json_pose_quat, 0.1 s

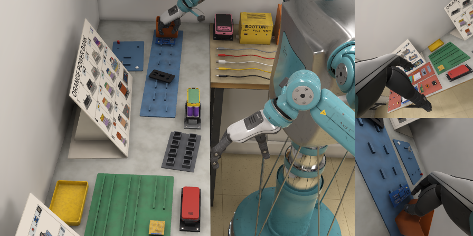R 412 -608 870, 4 -32 -95, 99 10 1, 19, tips 15 23 124, 15 70 126, 7 43 75. L 393 409 1179, 0 0 -100, -100 0 0, 96, tips 15 12 123, 21 -106 124, 4 -106 125. Base. Camera 664 1145 1997, -12 -73 -67, -99 16 1
{"right": {"position": [0.412, -0.608, 0.870], "rotation": [0.124, 0.661, 0.733, -0.105], "gripper": 0.019, "thumb": [0.015, 0.023, 0.124], "index": [0.015, 0.070, 0.126], "middle": [0.007, 0.043, 0.075]}, "left": {"position": [0.393, 0.409, 1.179], "rotation": [0.001, -0.707, 0.707, -0.001], "gripper": 0.096, "thumb": [0.015, 0.012, 0.123], "index": [0.021, -0.106, 0.124], "middle": [0.004, -0.106, 0.125]}, "base": [0.000, 0.000, 0.000]}

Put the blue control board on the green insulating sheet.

{"right": {"position": [0.410, -0.606, 0.872], "rotation": [0.089, 0.630, 0.764, -0.108], "gripper": 0.018}, "left": {"rotation": [0.000, -0.707, 0.707, 0.000]}}
